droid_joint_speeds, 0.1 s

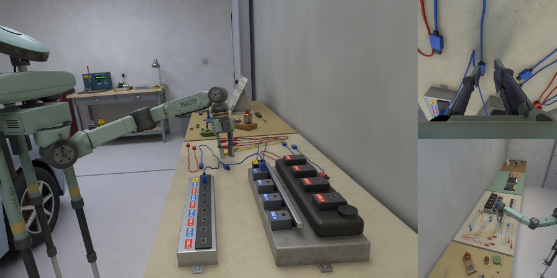R joints -62 98 78 62 78 96 -129, 803 283 57, 13 -19 -97, 81 59 0, 27. Torso joints 591. Base. Camera 1068 -760 447, -29 91 -29, 96 28 -8

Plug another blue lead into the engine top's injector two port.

[0.02, -0.07, 0.00, -0.01, -0.01, -0.08, 0.08, 0.77, -0.001, 0.000, 0.000, 0.00]
